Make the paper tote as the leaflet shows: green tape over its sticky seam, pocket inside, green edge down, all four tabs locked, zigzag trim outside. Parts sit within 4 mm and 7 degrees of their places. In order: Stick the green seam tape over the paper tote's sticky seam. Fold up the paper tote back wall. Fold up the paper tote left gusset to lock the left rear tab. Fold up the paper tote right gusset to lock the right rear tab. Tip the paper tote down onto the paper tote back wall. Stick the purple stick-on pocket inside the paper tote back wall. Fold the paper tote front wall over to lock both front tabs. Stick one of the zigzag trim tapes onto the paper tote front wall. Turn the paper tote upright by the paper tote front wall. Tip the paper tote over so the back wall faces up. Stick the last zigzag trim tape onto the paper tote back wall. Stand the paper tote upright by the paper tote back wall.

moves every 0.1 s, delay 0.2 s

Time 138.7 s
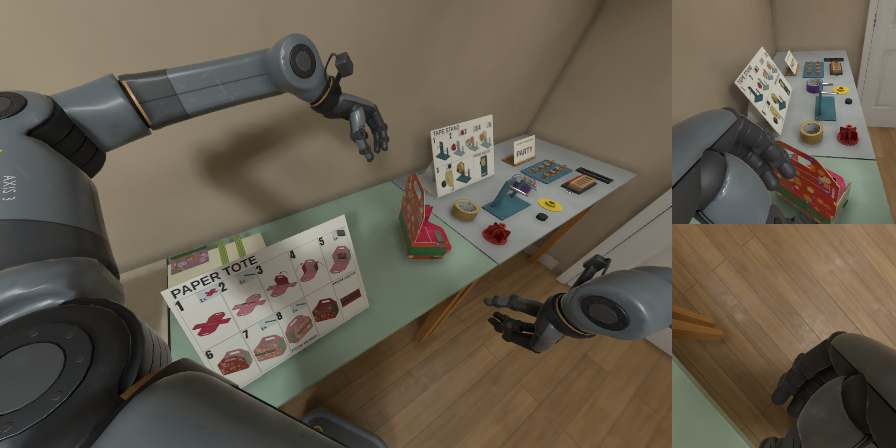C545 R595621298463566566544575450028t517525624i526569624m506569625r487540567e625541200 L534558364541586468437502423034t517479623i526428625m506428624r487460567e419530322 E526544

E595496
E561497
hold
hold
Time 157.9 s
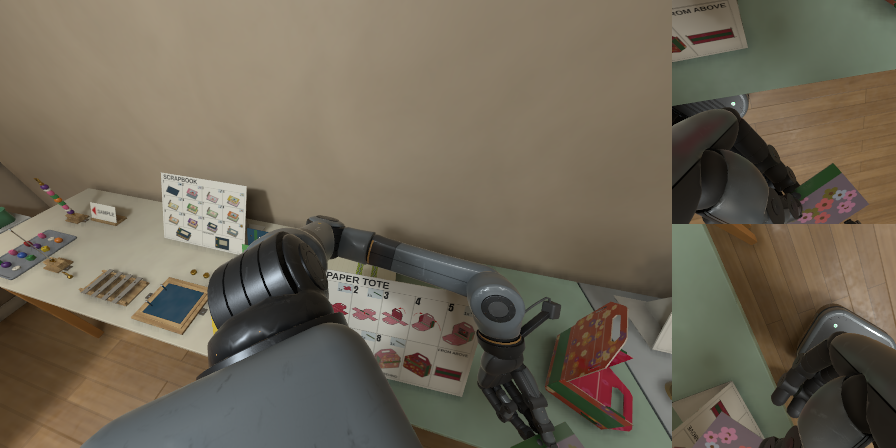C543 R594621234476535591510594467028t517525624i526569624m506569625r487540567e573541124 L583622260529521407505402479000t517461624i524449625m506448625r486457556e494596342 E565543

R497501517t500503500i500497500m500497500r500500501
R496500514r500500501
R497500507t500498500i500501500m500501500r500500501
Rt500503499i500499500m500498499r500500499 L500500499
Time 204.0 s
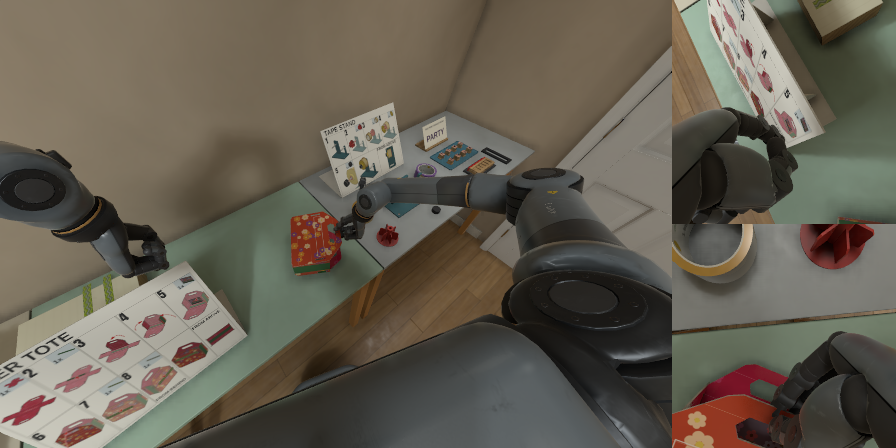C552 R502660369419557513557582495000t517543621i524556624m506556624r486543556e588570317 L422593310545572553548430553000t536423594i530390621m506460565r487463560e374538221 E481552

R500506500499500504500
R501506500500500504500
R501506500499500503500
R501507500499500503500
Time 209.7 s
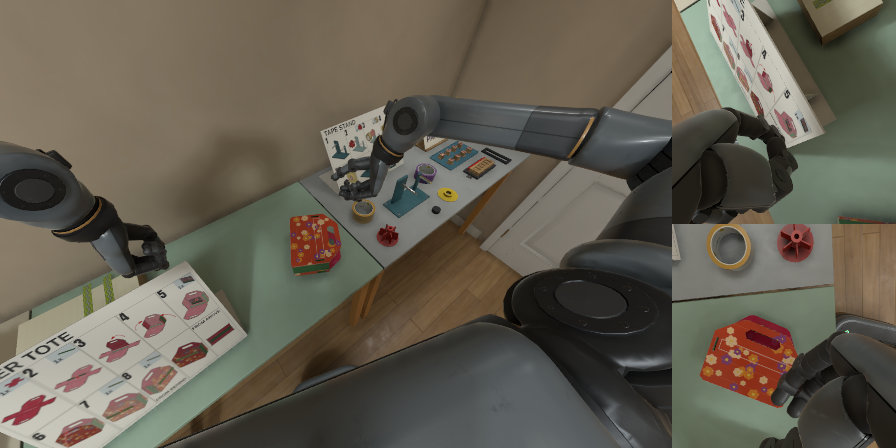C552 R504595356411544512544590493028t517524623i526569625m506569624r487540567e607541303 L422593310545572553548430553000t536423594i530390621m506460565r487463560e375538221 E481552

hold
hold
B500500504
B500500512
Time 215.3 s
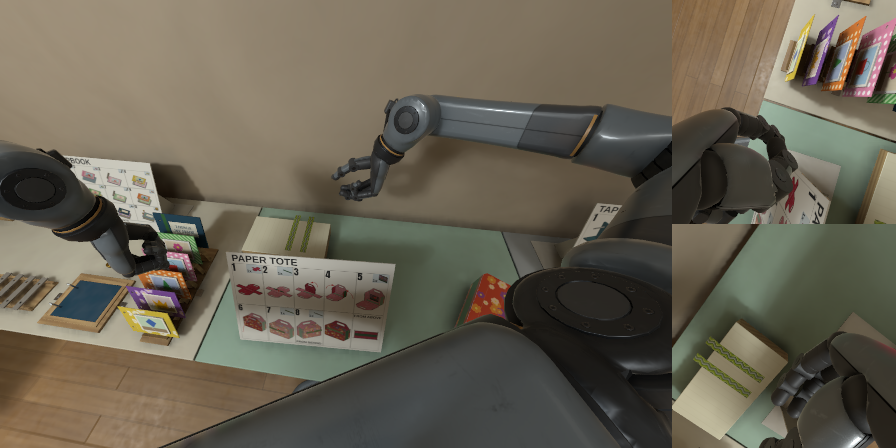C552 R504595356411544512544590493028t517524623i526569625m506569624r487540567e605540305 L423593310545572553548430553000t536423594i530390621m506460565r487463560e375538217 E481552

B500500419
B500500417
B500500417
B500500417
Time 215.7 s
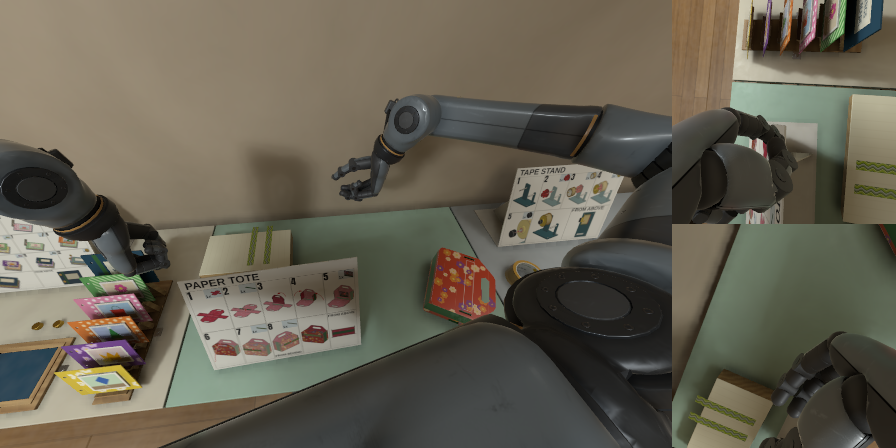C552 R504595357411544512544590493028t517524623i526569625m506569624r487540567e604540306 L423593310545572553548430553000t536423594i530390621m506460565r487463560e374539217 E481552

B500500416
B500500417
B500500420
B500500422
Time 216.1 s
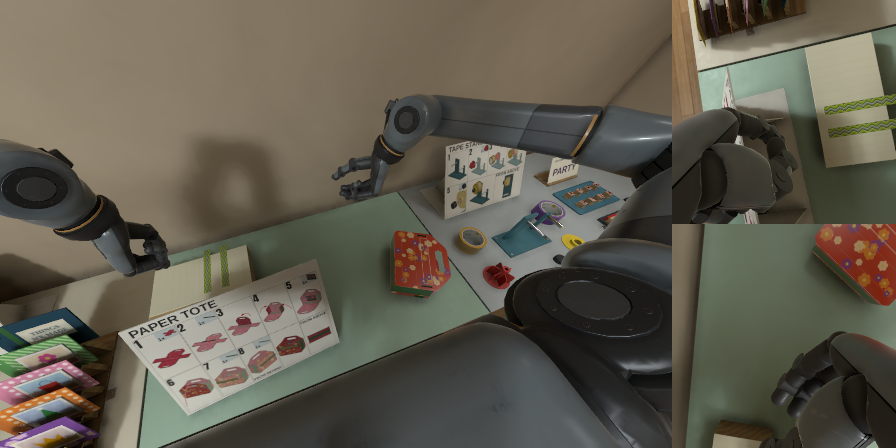C552 R504595356411544512544590493028t517524623i526569625m506569624r487540567e605540305 L423593310545572553548430553000t536423594i530390621m506460565r487463560e375539217 E481552

B500500425
B500500430
B500500434
B500500438
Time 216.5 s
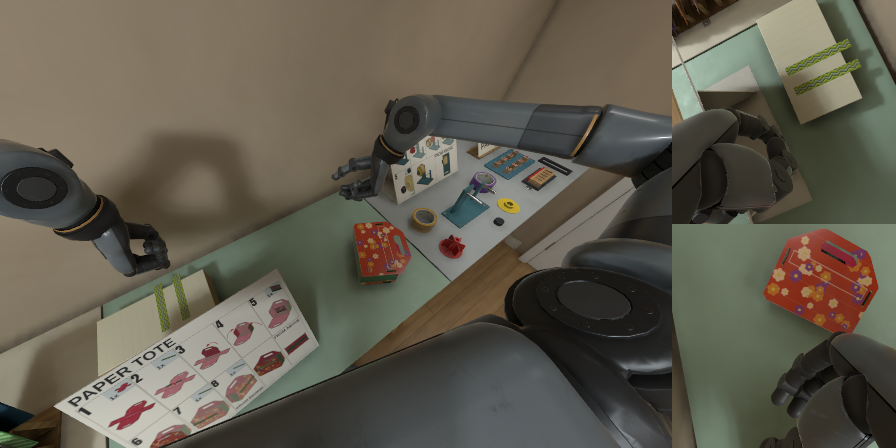C552 R504595356411544512544590493028t517524623i526569625m506569624r487540567e605540305 L423593310545572553548431553000t536423594i530390621m506460565r487463560e374539218 E481552

B500500443
L499500499 B500500449
R499500500 B500500457
B500500464
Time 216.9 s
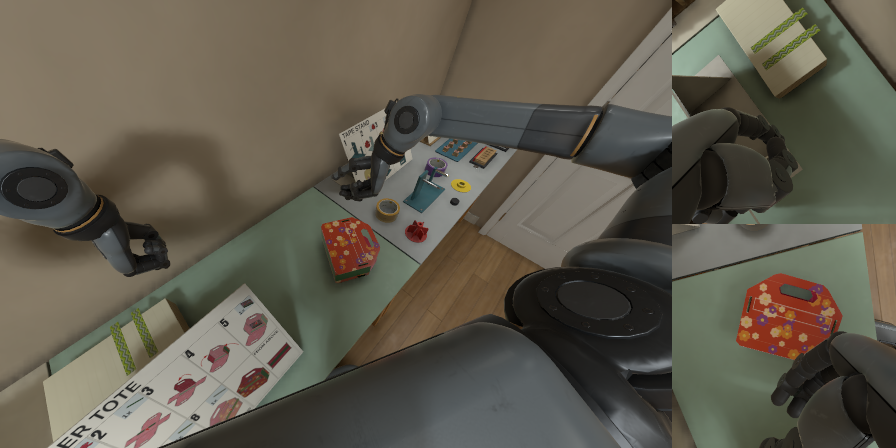C552 R504595356411544512544590493028t517524623i526569625m506569624r487540567e605540304 L423593310545572553548431553000t536423594i530390621m506460565r487463560e374539219 E481552

L499500499 B500500470
B500500477
R499500499 B500500484
L499500499 B500500492
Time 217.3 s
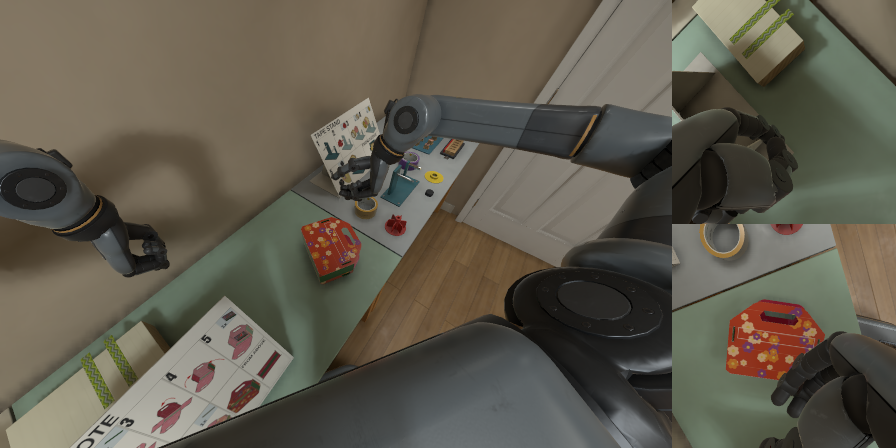C552 R504595357411544512544590493028t517524623i526569625m506569624r487540567e606540303 L423593310545572553548431553000t536423594i530390621m506460565r487463560e374538220 E481552

R499500500
hold
hold
hold
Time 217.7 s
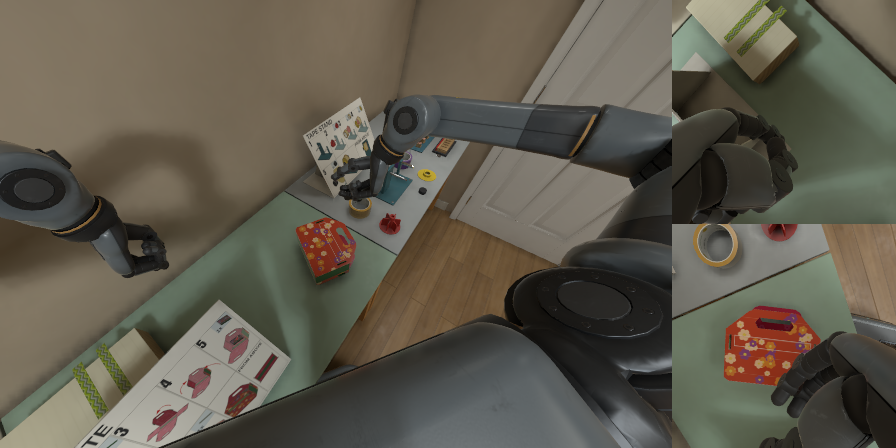C552 R504595357411544512543590493028t517524623i526569625m506569624r487540567e607540303 L422593310545572553548431553000t536423594i530390621m506460565r487463560e374538221 E481552

hold
hold
E507501
E529504
E561508
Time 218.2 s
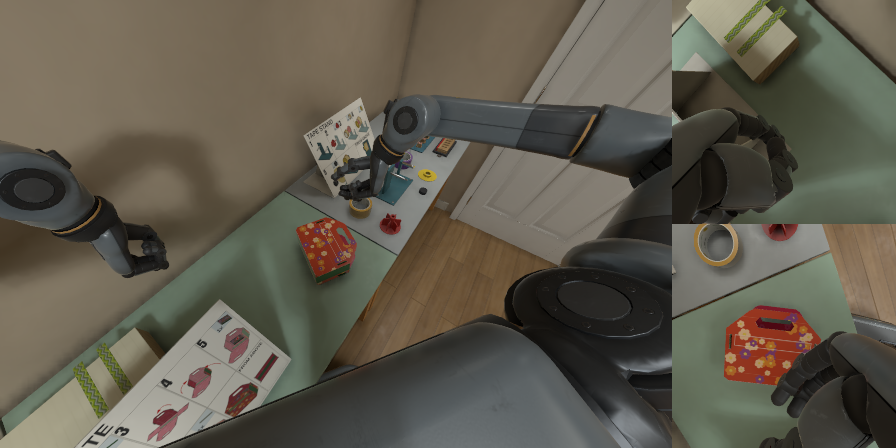C552 R504595357411544512544590493028t517524623i526569625m506569624r487540567e607540303 L422593310545572553548430553000t536423594i530390621m506460565r487463560e374538220 E481552

E594512
E620516
E635518
E637518
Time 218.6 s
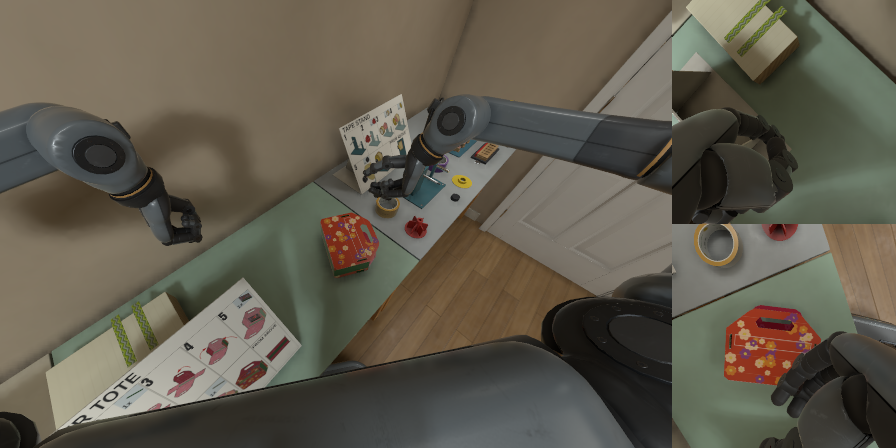C554 R530594354416544530541590484028t517524623i526569625m506569624r487540567e620540279 L441593325555572542558430542000t536423594i530390621m506460565r487463560e375538248 E494554

E625516
E600513
E565509
hold
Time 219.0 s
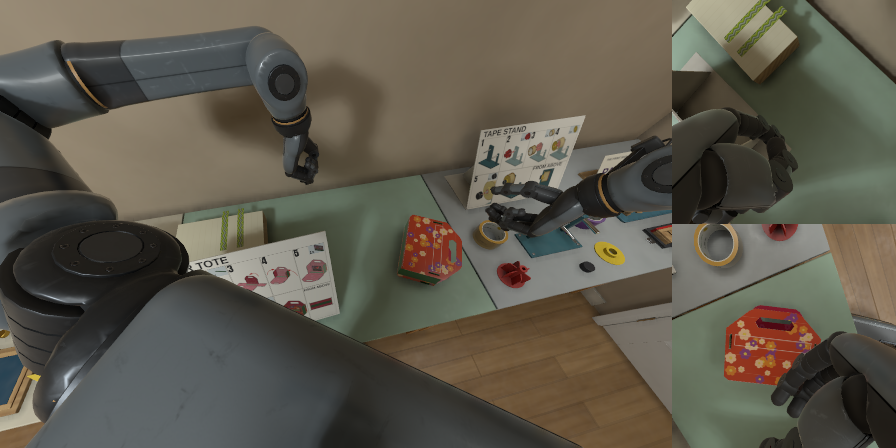C558 R592593319446544572526590464028t517524623i526569625m506569624r487540567e626539207 L502591344569572505572430503000t536423594i530390621m506460565r487463560e405536316 E527558

hold
hold
hold
hold
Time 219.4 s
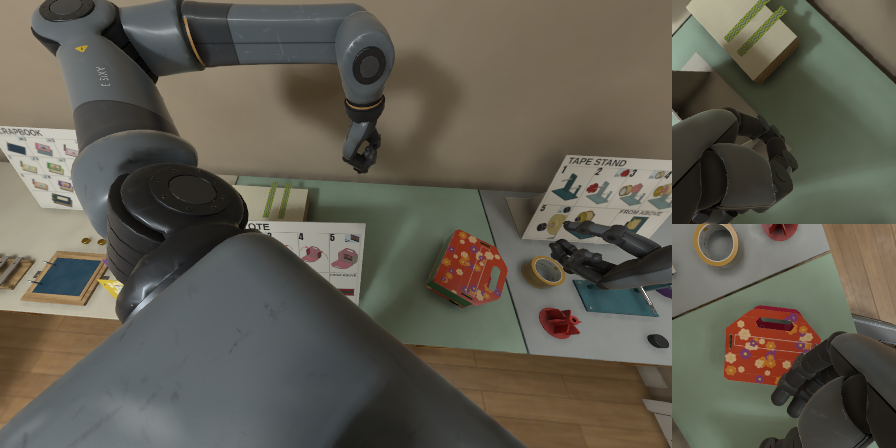C560 R609593297463544582517590459028t517524623i526569625m506569624r487540567e617538181 L526591342569572490571430487000t536423594i530390621m506460565r487463560e425536336 E540560

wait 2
Lt500503504m500500501
Lt498520519i500501501m500501516
Lt492547530i500503502m500483545r500499503
Lt488571525i500504502m500456555r500499504
Lt485566511i500503502m500436540r500499504
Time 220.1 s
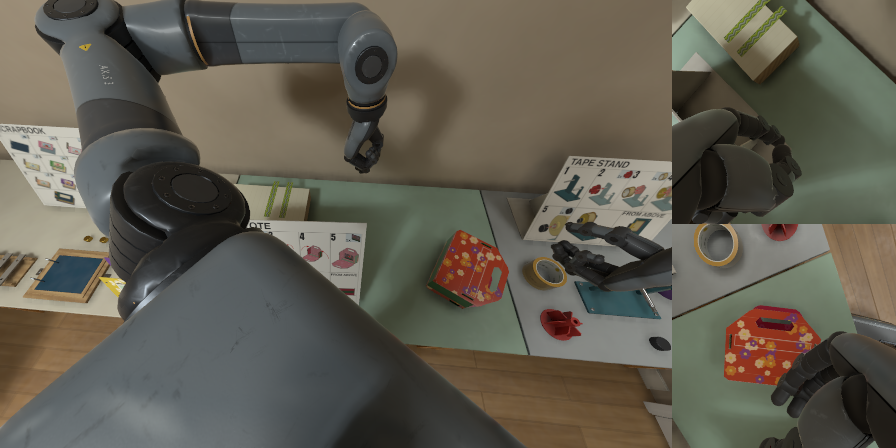C560 R609593296464544582517590459028t517524623i526569625m506569624r487540567e617538180 L527591341569572489571430487000t535434606i529390621m506462575r487463560e426536336 E540560

Lt488547498m500449515r500498504
Lm500472501r500498504
hold
hold
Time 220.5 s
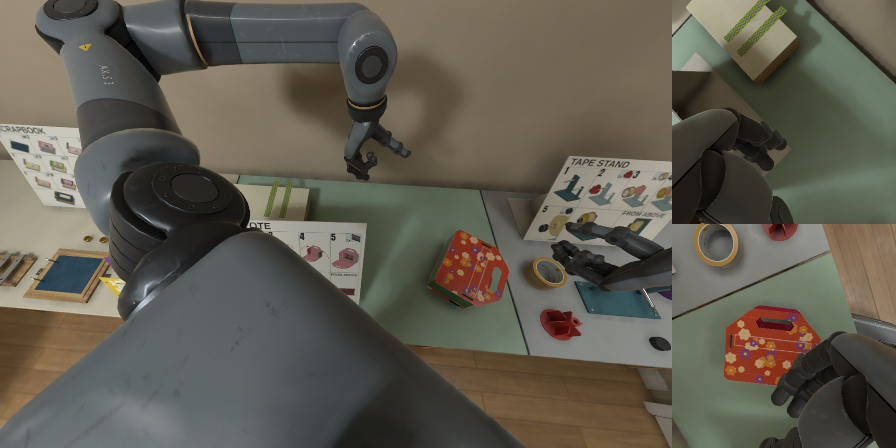C560 R609593296464544582517590459028t517524623i526569625m506569624r487540567e617538180 L527591341569572489571430487095t519507624i529393623m506399625r487461565e426536336 E540560

Le500506501
Le500514502
Le502521503
Le501524503
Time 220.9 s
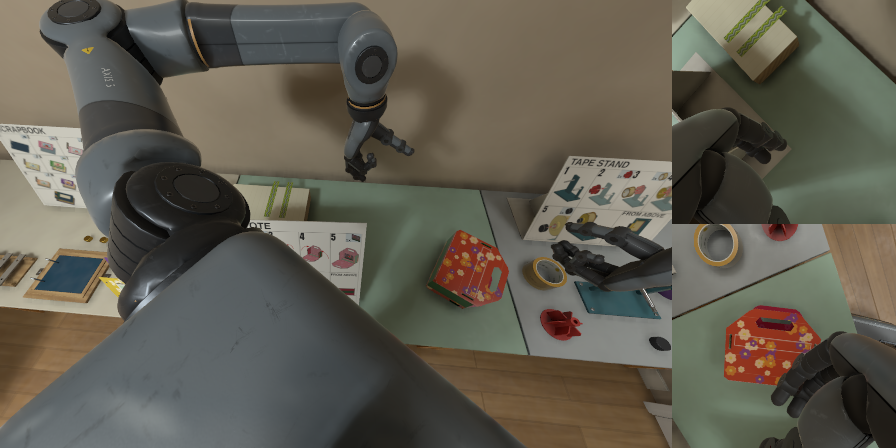C560 R609593296464544582517590459028t517524623i526569625m506569624r487540567e617538180 L527591341569572489571431487096t517513622i529394623m506393625r487460567e426537336 E540560

Le502526503
Le505529503
L501500499e506533502
Le510544502
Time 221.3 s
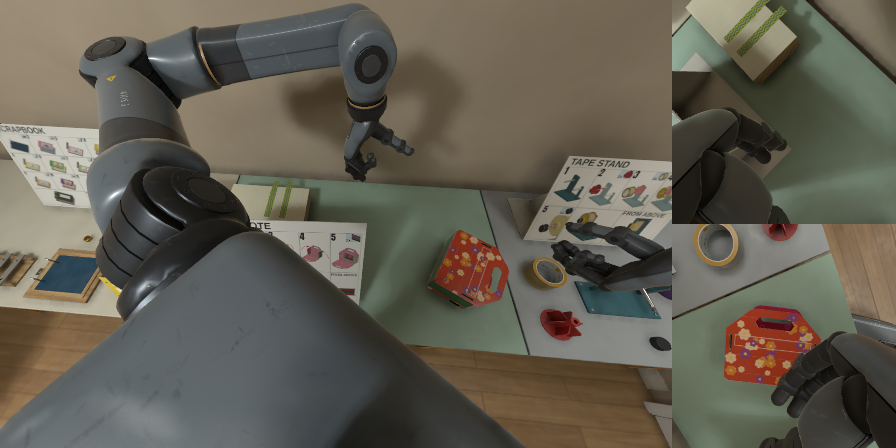C560 R609593296464544582517590459028t517524623i526569625m506569624r487540567e617538180 L527591341569572489571430487096t517513622i529394623m506393625r487460567e426547337 E540560

L500501500500500500500e510541499
Le508525499
L500500500
hold
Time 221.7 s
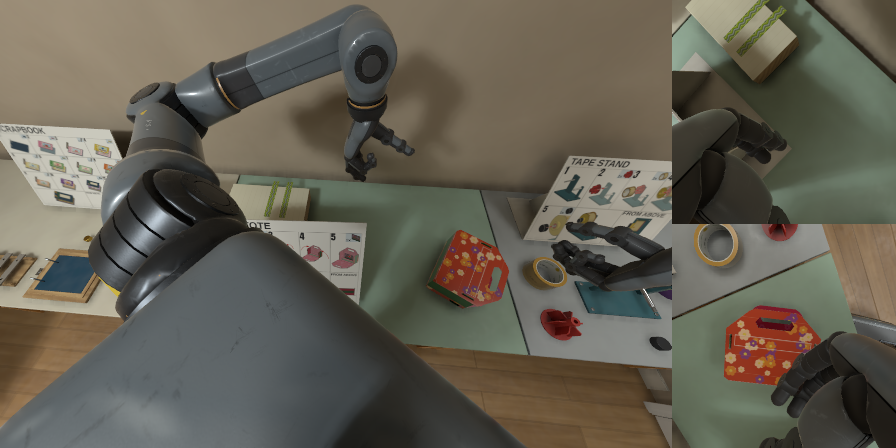C560 R609592296464544582517590459028t517524623i526569625m506569624r487540567e617538180 L527591341569572489570430487096t517513622i529394623m506393625r487460567e429562338 E540560

hold
hold
L481507510502506498500
L462514520503513496500t500496502i500502501m500502501r500500499e452490470
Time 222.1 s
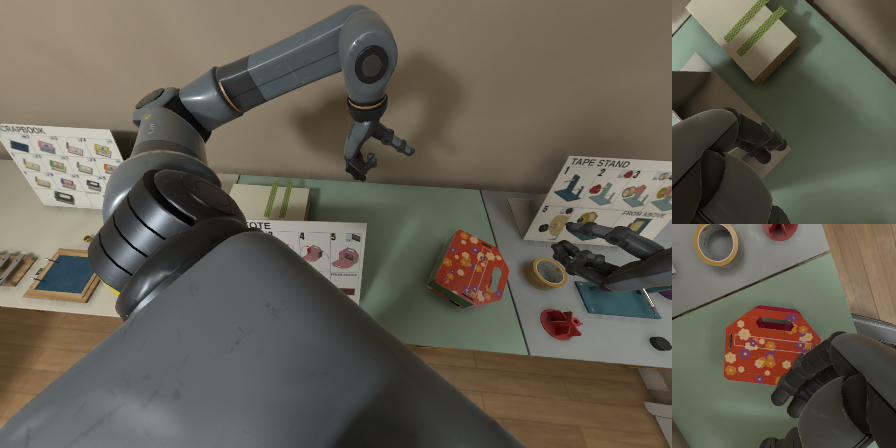C560 R609592296464544582517590459028t517524623i526569625m506569624r487540567e617538180 L527591342569572489571430487096t517513622i529394623m506393625r487460567e430564338 E540560

L454516522504515496500t500498501m500502500e450492463
L454515521504515496500t500497501m500502500e458501462
L455516522504515496500t500492502i500504501m500505500r500500498e467511462
L458517523504515496500t499497501m500503500r500500501
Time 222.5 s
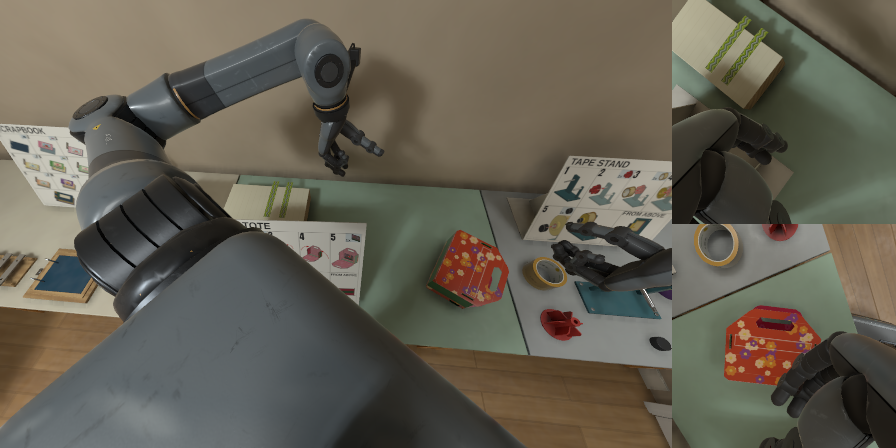C560 R609592296464544582517590459028t517524623i526569625m506569624r487540567e617538180 L511596349570569480563428471096t517511623i529396624m506395625r487460566e414561327 E540560

L458517523505515496500t499497501i500501500m500501500r500500501
L457518523505515496500t500495501i500499500m500502500r500500498
L457520522505516496500t500501500i500496499m500499500r500500501
L459521522505517496500t500498500i500497499m500502500r500500499
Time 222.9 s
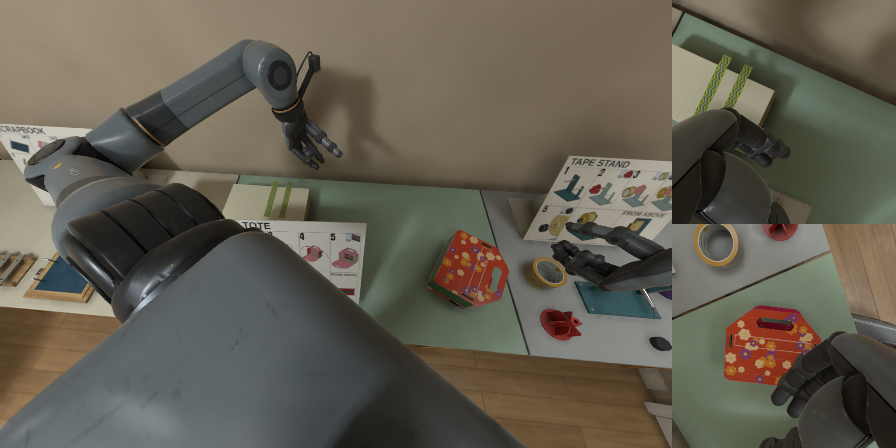C560 R609593296464544582517590459028t517524623i526569625m506569624r487540567e617538180 L491603359568566469549427453089t517506624i528403626m506398625r487460567e402567311 E540560

L461524524505518496500t500501499i500498499r500500501
L465527525506519497500t500497499i500502499m500504499
L470530524508519503500i500503499m500504499r500500501
L474532523510520510500t500497500i500504500m500505500
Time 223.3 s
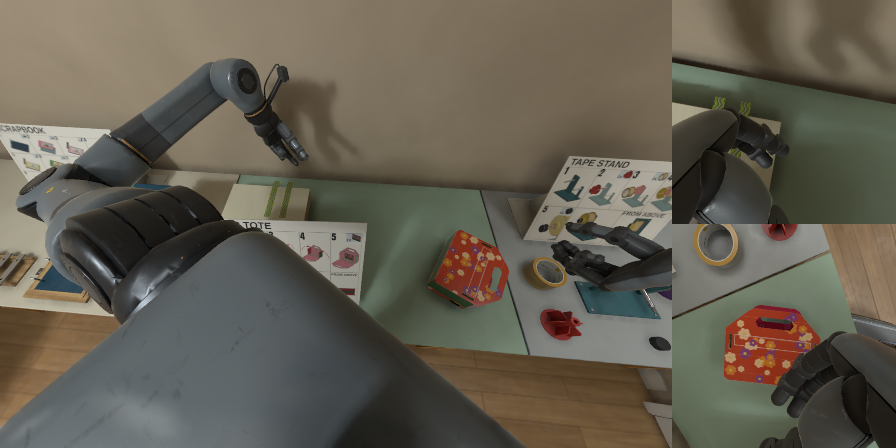C560 R609592296464544582517590459028t517524623i526569625m506569624r487540567e617538181 L473613369563564456530428437087t517503624i528400625m506400625r487460566e399573302 E540560

L479536522511521513500t500498500i500504500m500504500
L484540521512521514500t500495500i500502500r500500499e509502514
L489543521513522514500t500498500i500501500m500502500r500500501e511506514
L493544519513522514500t500496500i500505500m500505500r500500501e511507513
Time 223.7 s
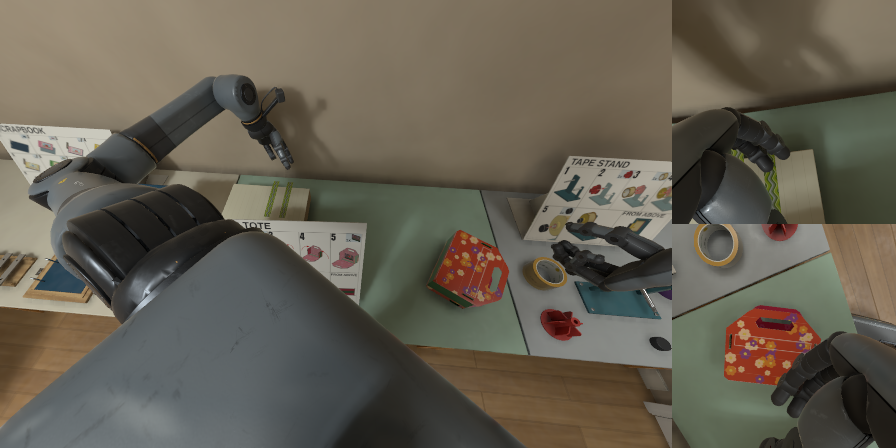C560 R609592296464544582517590459028t517524623i526569625m506569624r487540567e617538180 L461629379538578450516442420078t517500624i528406625m506406624r487460567e401573306 E540560

L494545519513522514500m500505500
L495541517512520512500
L498525510507512508500t500496500i500501500r500500499
L500508503503504503500t500492500i500502500m500503500r500500497
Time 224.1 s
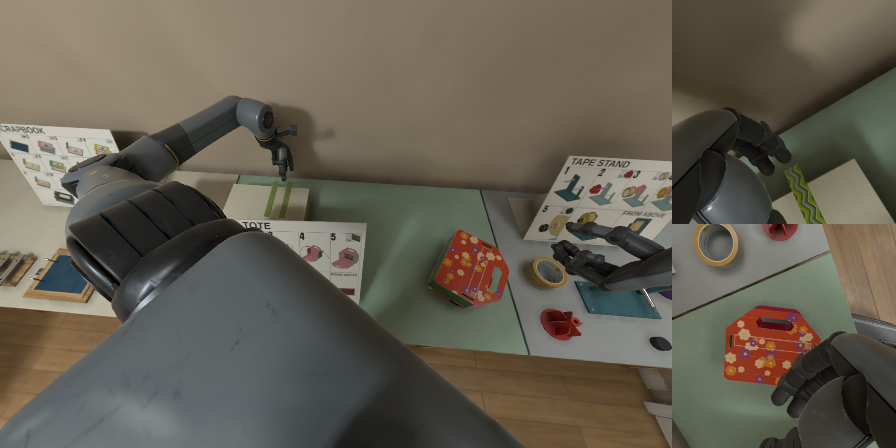C560 R609592296464544582517590459028t517524623i526569625m506569624r487540567e617538180 L456649388504591459498459409069t517496624i527410625m506410624r487460567e406576312 E540560

Lt499500500i500501500m500501500r500500499
Lt500503500r500500501
Lt500504500
hold
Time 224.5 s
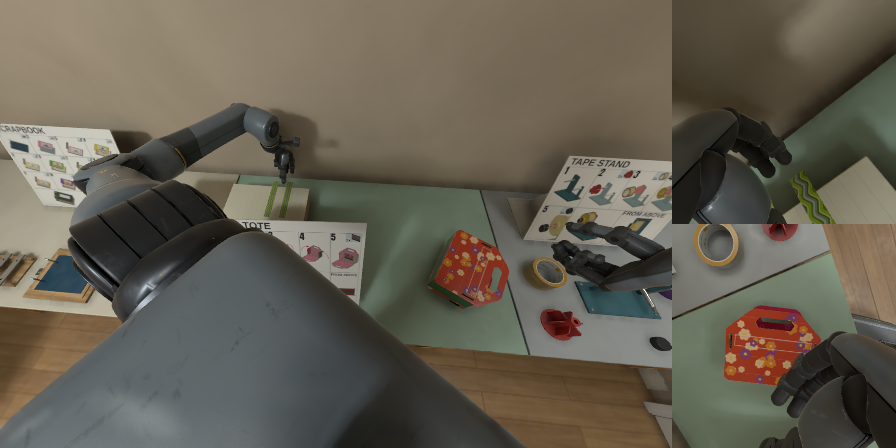C560 R609592296464544582517590459028t517524623i526569625m506569624r487540567e617538180 L455653390497593463493462408064t517492624i527412625m506412624r487460566e408577313 E540560

L501500500
hold
L501500499
hold
hold
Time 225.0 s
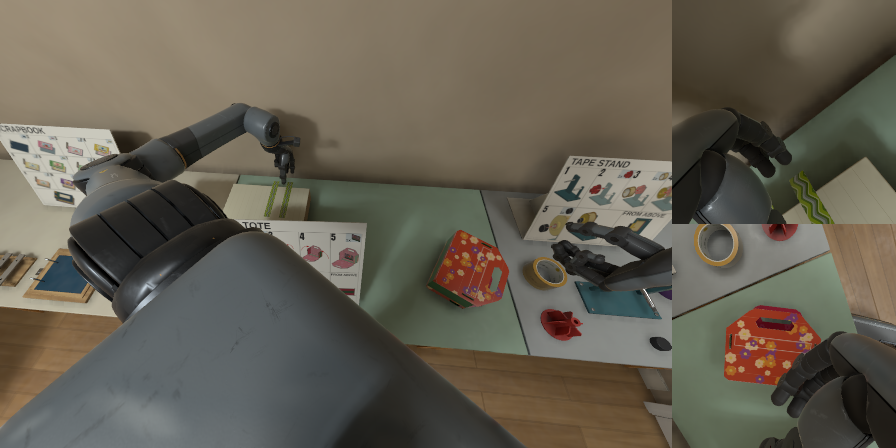C560 R609592296464544582517590459028t517524623i526569625m506569624r487540567e617538180 L456653389497593463493463407066t517495624i527412625m506412624r487460567e408577313 E540560

hold
L500509501
L501518502
L501521502
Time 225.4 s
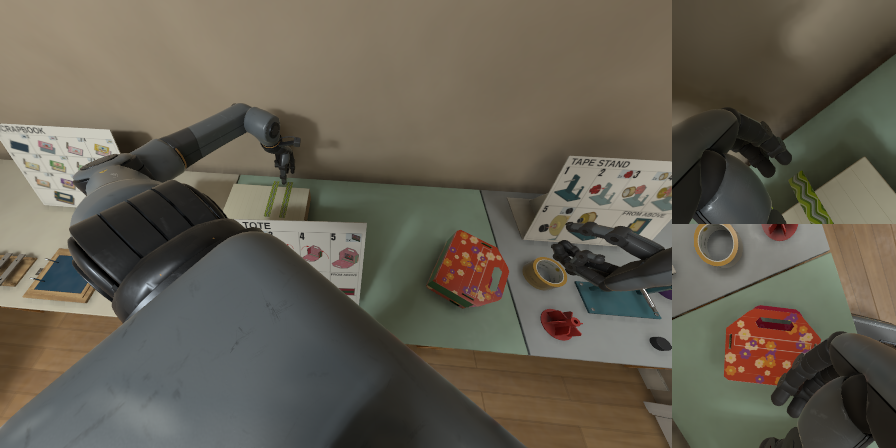C560 R609592296464544582517590459028t517524623i526569625m506569624r487540567e617538180 L456654389497593463493463407066t517495624i527412625m506412624r487460567e408577313 E540560

L501520502
L500520502
L501520501e508513499
L500517500
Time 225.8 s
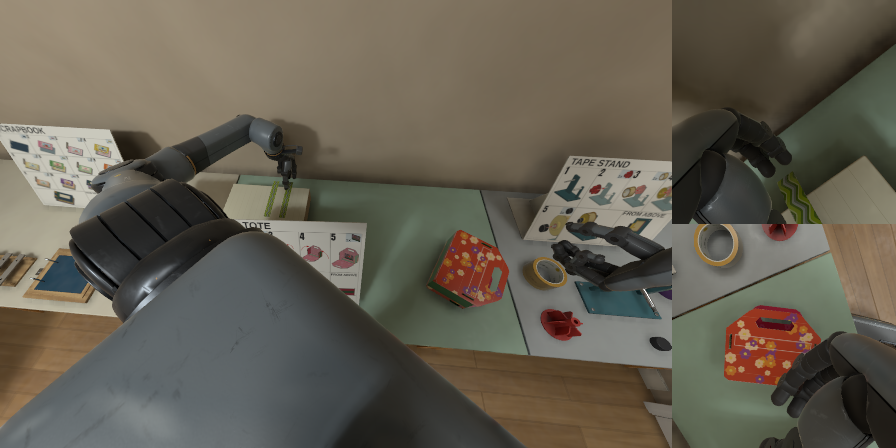C560 R609592296464544582517590459028t517524623i526569625m506569624r487540567e617538180 L456663390497593462493462408066t517495624i527412625m506412624r487460567e411581314 E540560

L500513499
L500507494
L499502490
L498499489
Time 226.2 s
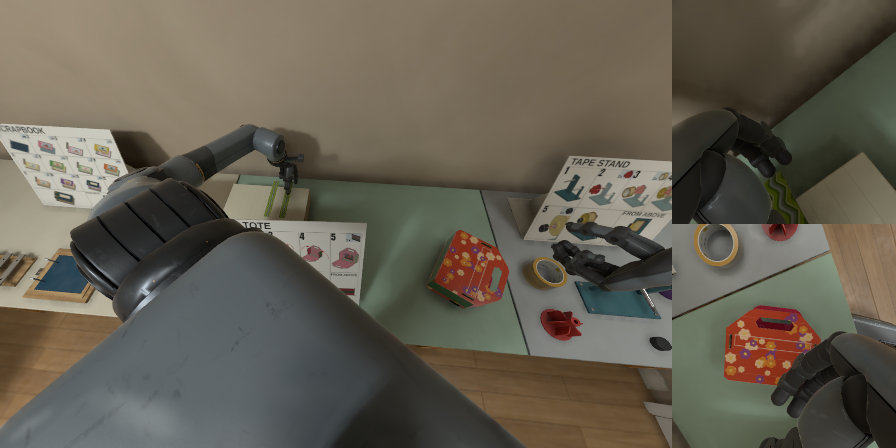C560 R609592296464544582517590459028t517524623i526569625m506569624r487540567e617538180 L456670390497593462493462408066t517495624i527412625m506412624r487460567e413586314 E540560

L499499489t500498500i500502500m500502500
Lt500496500r500500499
L500499500t500494500i500503500m500503500r500500497
L500499503t500492500i500504500m500504500
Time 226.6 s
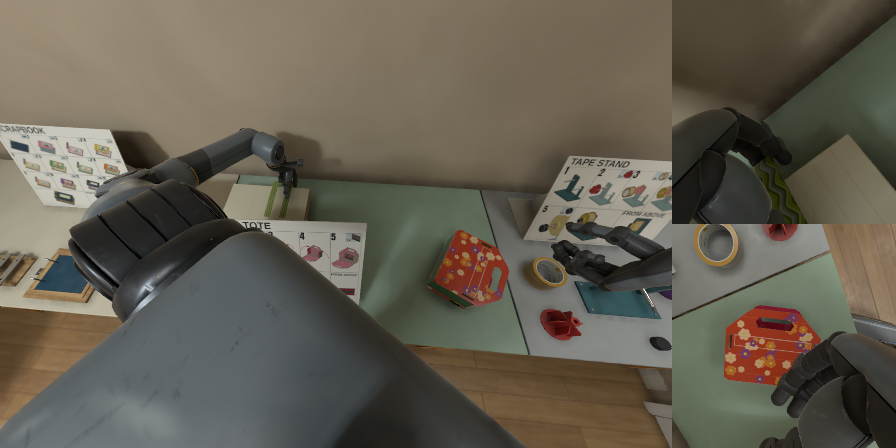C560 R609592296464544582517590459028t517524623i526569625m506569624r487540567e617538181 L456670386497593463493463407065t517494624i527412625m506413624r487460567e411585311 E540560

L500499503t500496500i500503500m500503500r500500497
L500499503t500494500i500505500m500504500r500500497
L500498503m500504500r500500497
L500498503t500494500i500505500m500504500r500500497
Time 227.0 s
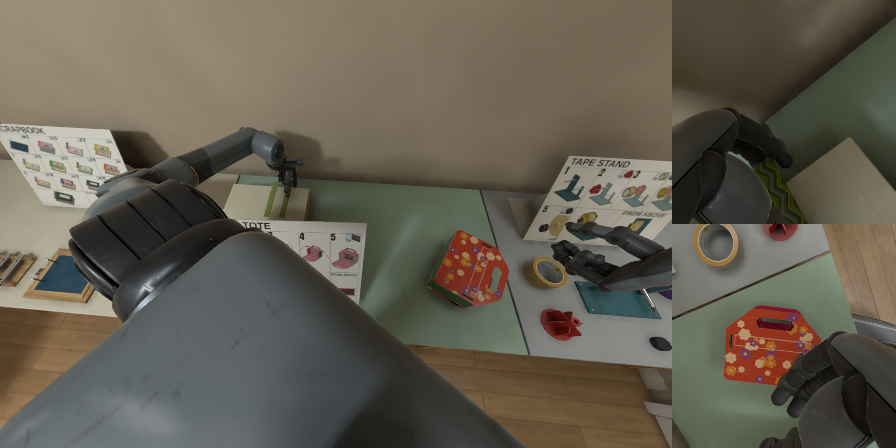C560 R609592296464544582517590459028t517524623i526569625m506569624r487540567e617538180 L456669386497593463493463408054t517487624i527416625m506417624r487460563e411584312 E540560

L500498503t500498500m500504500r500500505
L500499503t500498500i500505500m500505500
L500499503i500501500m500501500
L501499502t500494499i500503500m500502500r500500499
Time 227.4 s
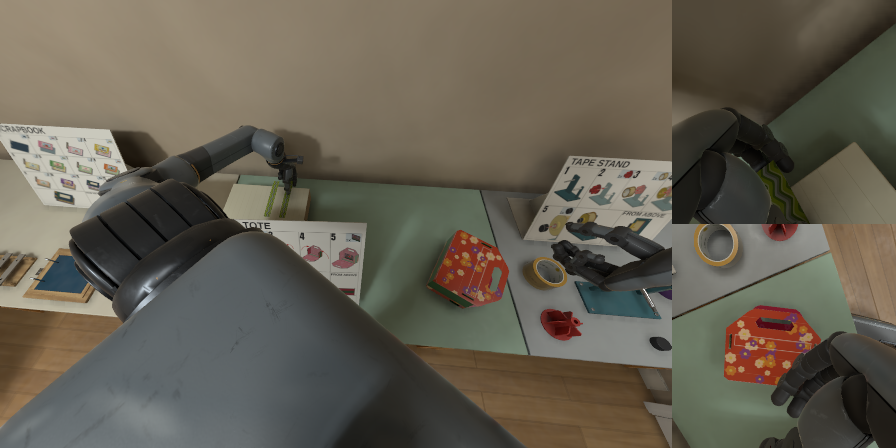C560 R609592296464544582517590459028t517524623i526569625m506569624r487540567e617538180 L456669388497593463493463408044t517482624i526421625m506422624r487460564e411584312 E540560

L501499502t500497500i500504500m500504500r500500501
L500498503t500496500i500505500r500500501
L500498503t500497500i500505500m500505500r500500501
L500498503t500497500i500505500m500504500
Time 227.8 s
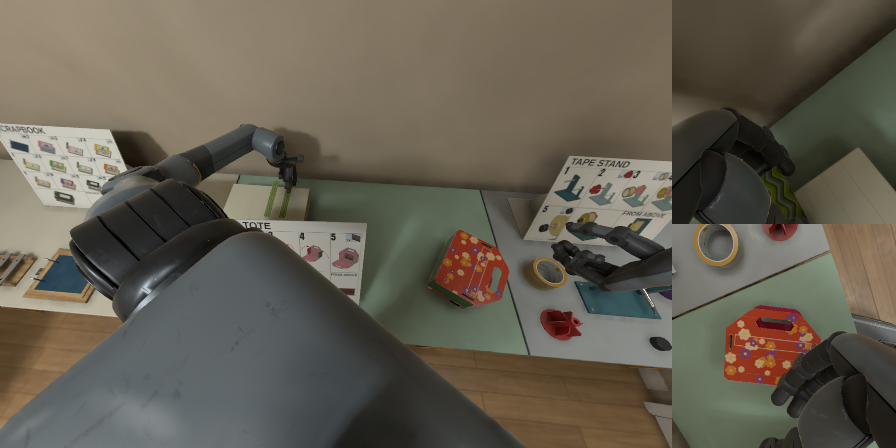C560 R609592296464544582517590459028t517524623i526569625m506569624r487540567e617538180 L456668389497593463493463408036t517478623i526426625m506426624r487460566e412584313 E540560

L500499503t500497500i500505500m500504500
L500499503t500497500i500505500m500504500
L500499503t500496500i499505500m500504500
L500499503t500496500i499505500m500504500
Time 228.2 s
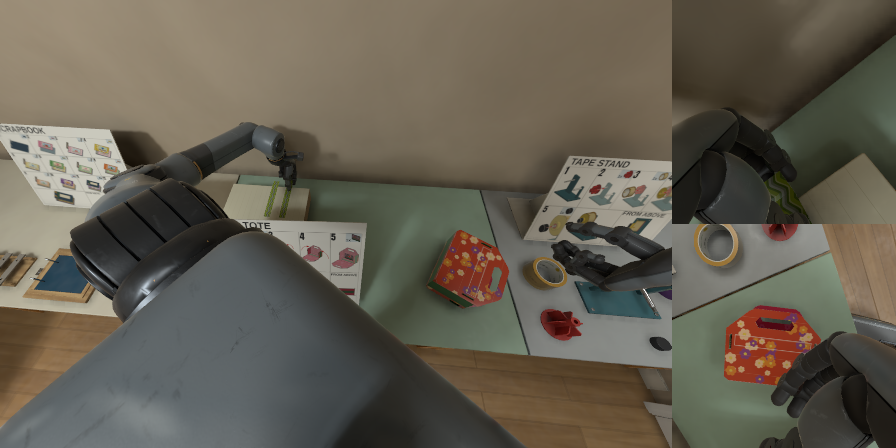C560 R609592296464544582517590459028t517524623i526569625m506569624r487540567e617538180 L456668391497593463493463408027t517475624i525432625m506431624r487460567e413584314 E540560

L501499503t500496500i499505500m500504500
L501498503t500496500i499505500m500504500
L500498503t499496500i499506500m500505500
L500498503t499496500m500505500
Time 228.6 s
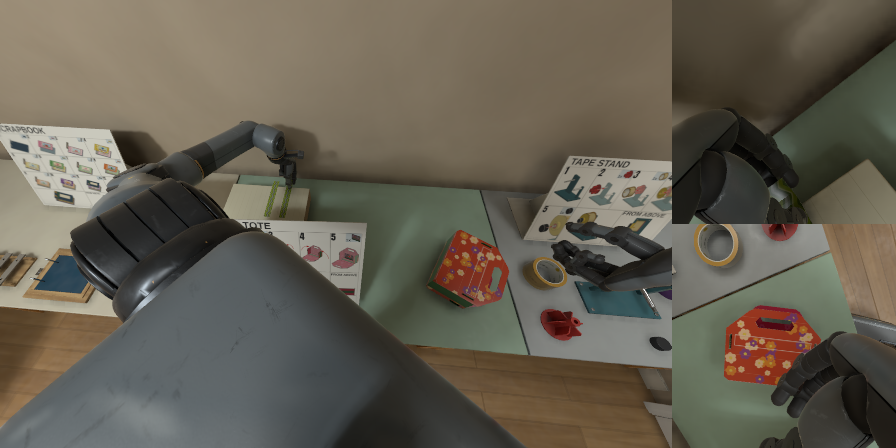C560 R609592296464544582517590459028t517524623i526569625m506569624r487540567e617538180 L456667392497593463493462408017t517470624i525438625m506436624r487460567e413584315 E540560

L500499502t500496500m500505500
L500499501t500496500
Lt500497499i500503499m500501499
Lt500499500i500503500m500502500
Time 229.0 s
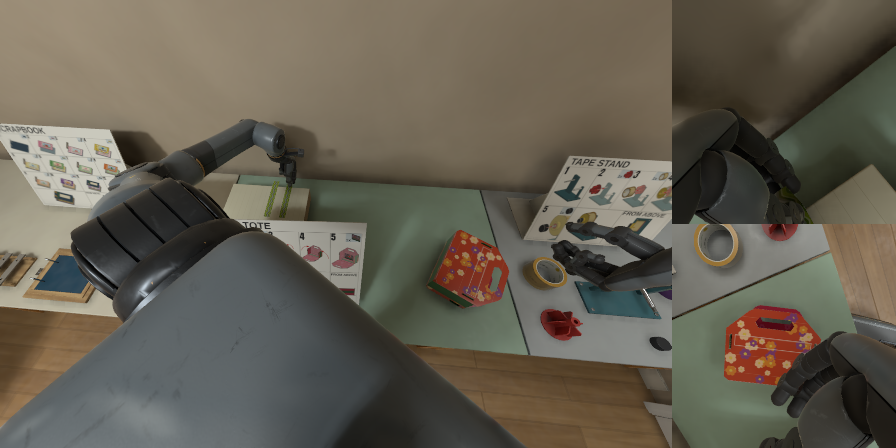C560 R609592296464544582517590459028t517524623i526569625m506569624r487540567e617538180 L456667393497593463493462408006t517465624i524443625m506442624r487460567e414584316 E540560

L500500500t500496500i500505500m500504500
hold
Lt500496500m500504500
Lt500499499m500500499
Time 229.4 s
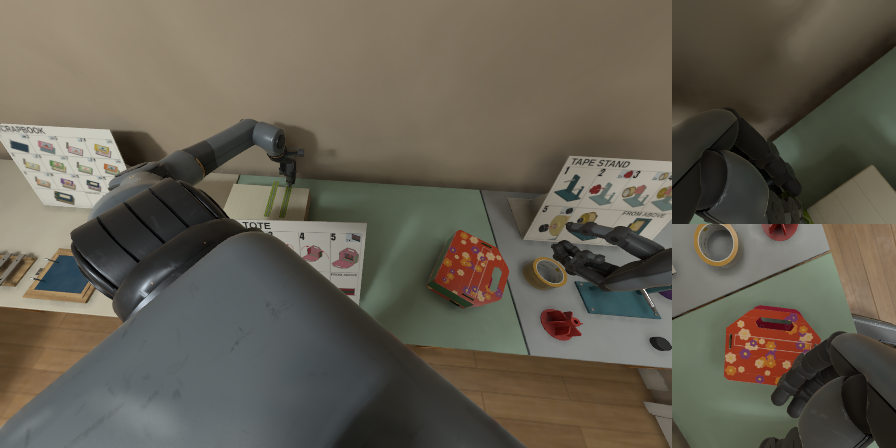C560 R609592296464544582517590459028t517524623i526569625m506569624r487540567e617538180 L456667393497593463493463408000t517462623i524446625m506445624r487460567e414584316 E540560

Lt501495498i500504499m500501499r500500498
Lt501492497i500505498m500502498r500500497
Lr500500497
Lr500500497
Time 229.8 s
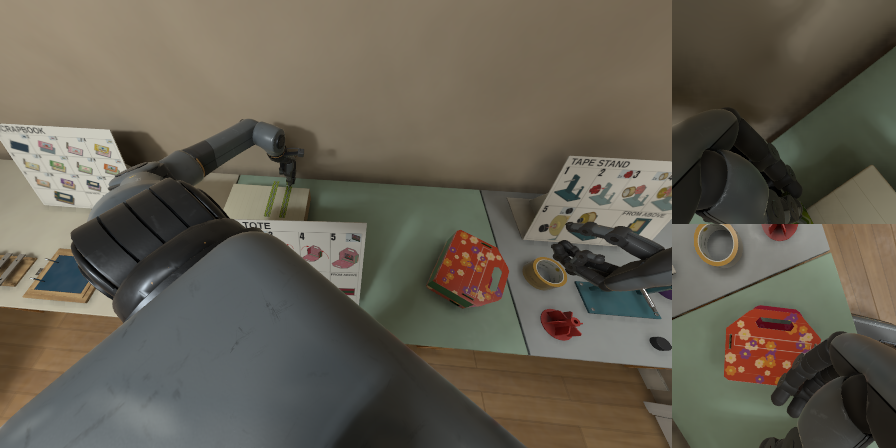C560 R609592296464544582517590459028t517524623i526569625m506569624r487540567e617538180 L456667393497593463493463408000t517461623i524448625m506446624r487460566e414584316 E540560

Lr500500497
Lm500502500r500500497
Lr500500497
Lr500500497
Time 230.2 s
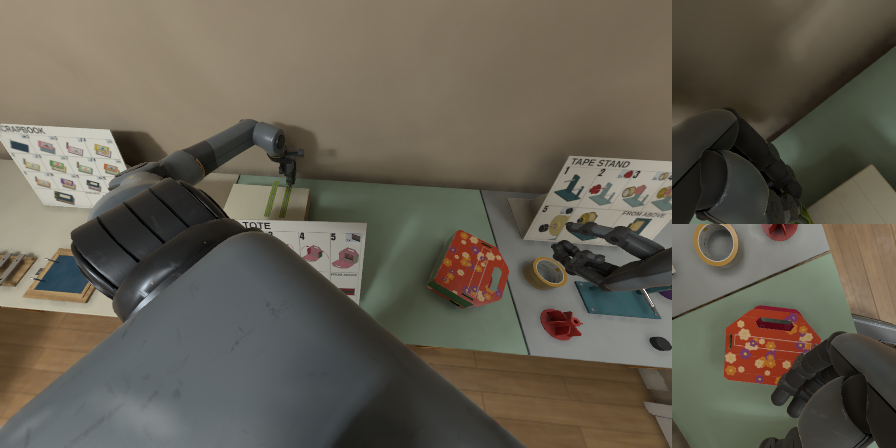C560 R609592296464544582517590459028t517524623i526569625m506569624r487540567e617538180 L456667393497593463493463408000t517461623i524448625m506447623r487460562e414584316 E540560

L500499500
L499494496m500502499r500499498
L498489491
L497487488
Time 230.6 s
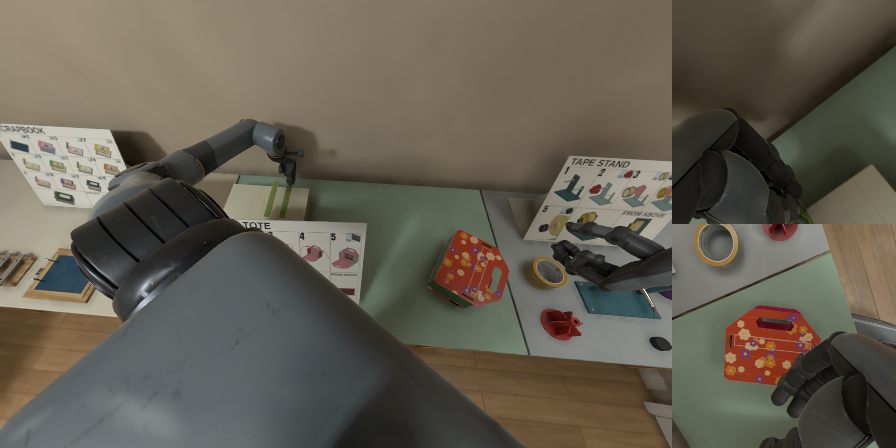C560 R609592296464544582517590459028t517524623i526569625m506569624r487540567e617538180 L456666393497593463493463408000t517461623i524448625m506447624r487460558e414584316 E540560

L496487487r500499499e489493491
L496484484
L496480481499500500500
L496476478
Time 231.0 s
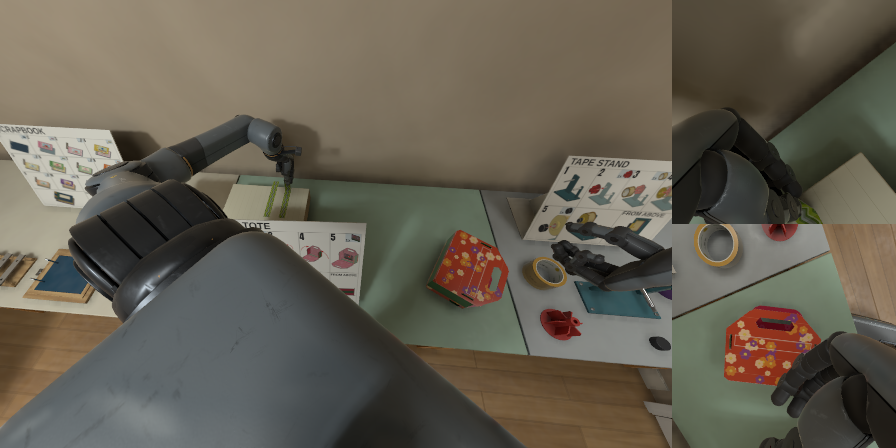C560 R609593296464544582517590459028t517524623i526569625m506569624r487540567e617538180 L456660388497593463493463407000t517460623i524448625m506447624r487458557e409581313 E540560

L496474476
L496473475e483481484
L497473476
L499476477
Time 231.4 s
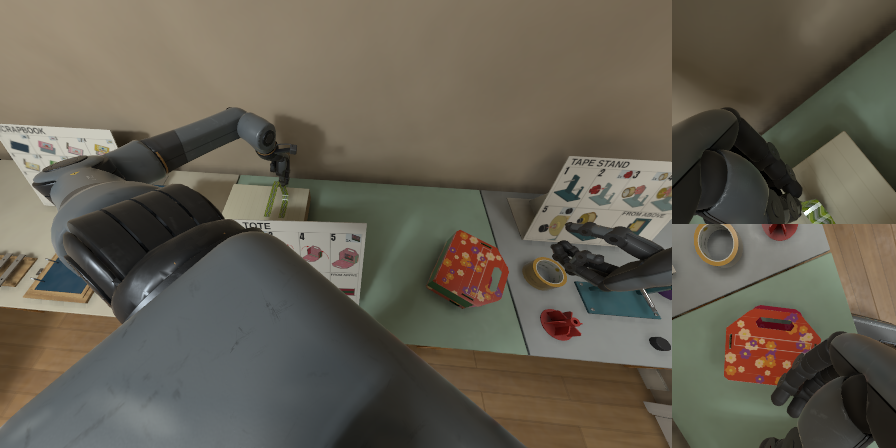C560 R609593296464544582517590459028t517524623i526569625m506569624r487540567e617538180 L455649378497593463493463407000t517460623i524448625m506447624r487458557e402573307 E540560

L499478478
L499480480
L499483483
L499486487
